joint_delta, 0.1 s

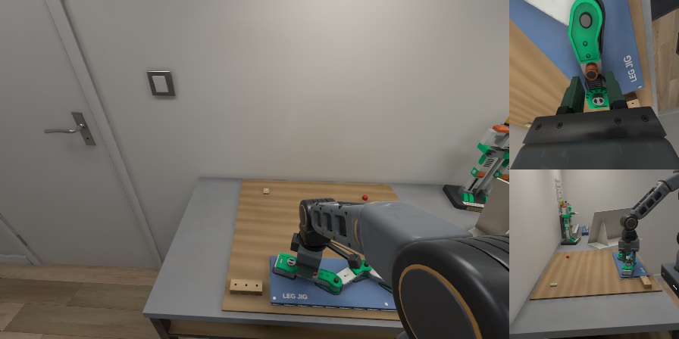R joints -10 4 127 0 49 -63, 393 59 70, 0 0 -100, -96 29 0, 36. Torso joints 356. Base. Camera 28 173 622, 82 6 -57, 7 -100 0

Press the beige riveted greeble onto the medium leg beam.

R494496448496544453506
